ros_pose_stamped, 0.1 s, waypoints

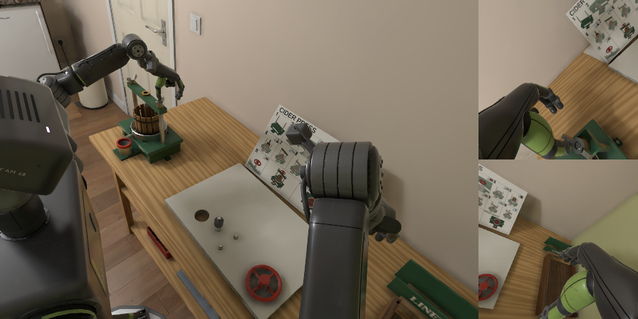R 487 -218 463, 0 0 -100, 100 0 0, 96, tips 15 -12 123, 21 106 124, 4 106 125, -13 107 122, -28 104 102. L 407 586 273, 0 0 -100, -100 -10 0, 53, tips 12 -9 125, 24 -77 125, 6 -77 125, -10 -40 66, -22 -39 59. Base. Camera 172 -366 856, 39 63 -67, 90 -43 12
right_pose: {position: {x: 0.4873, y: -0.2180, z: 0.4633}, orientation: {x: -0.707, y: -0.707, z: 0.001, w: 0.000}}
right_gripper: {position: 0.0960}
right_thumb: {thumb_x: 0.0150, thumb_y: -0.0120, thumb_z: 0.1231}
right_index: {index_x: 0.0211, index_y: 0.1056, index_z: 0.1242}
right_middle: {middle_x: 0.0040, middle_y: 0.1063, middle_z: 0.1253}
right_ring: {ring_x: -0.0125, ring_y: 0.1067, ring_z: 0.1216}
right_little: {little_x: -0.0281, little_y: 0.1044, little_z: 0.1022}
left_pose: {position: {x: 0.4069, y: 0.5864, z: 0.2730}, orientation: {x: 0.741, y: -0.671, z: -0.002, w: 0.000}}
left_gripper: {position: 0.0527}
left_thumb: {thumb_x: 0.0122, thumb_y: -0.0095, thumb_z: 0.1245}
left_index: {index_x: 0.0239, index_y: -0.0771, index_z: 0.1251}
left_middle: {middle_x: 0.0064, middle_y: -0.0772, middle_z: 0.1254}
left_ring: {ring_x: -0.0098, ring_y: -0.0401, ring_z: 0.0657}
left_little: {little_x: -0.0215, little_y: -0.0390, little_z: 0.0592}
base: {forward: 0.0000, left: 0.0000, turn_left: 0.000}

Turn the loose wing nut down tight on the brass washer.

right_pose: {position: {x: 0.4864, y: -0.2185, z: 0.4636}, orientation: {x: -0.707, y: -0.707, z: 0.000, w: 0.001}}
left_pose: {position: {x: 0.4125, y: 0.5788, z: 0.2745}, orientation: {x: 0.738, y: -0.675, z: -0.001, w: -0.004}}
left_gripper: {position: 0.0389}
left_thumb: {thumb_x: 0.0142, thumb_y: -0.0174, thumb_z: 0.1245}
left_middle: {middle_x: 0.0064, middle_y: -0.0780, middle_z: 0.1251}
left_ring: {ring_x: -0.0099, ring_y: -0.0402, ring_z: 0.0654}
left_little: {little_x: -0.0214, little_y: -0.0388, little_z: 0.0594}
